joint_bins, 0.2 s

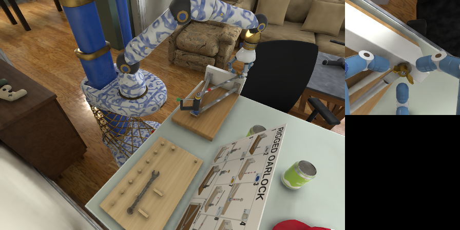R joints -24 40 11 66 -7 75 37, 544 286 888, -1 0 -100, 100 -4 -1, 39, tips 0 -27 132, 24 14 133, -24 14 133. Torso joints 395. Base. Camera 605 -555 1407, -32 60 -74, 87 49 2

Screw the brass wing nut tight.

131 129 132 128 125 128 106 70 128 128 128 128 128 128 128 128 128 128 128 128 128
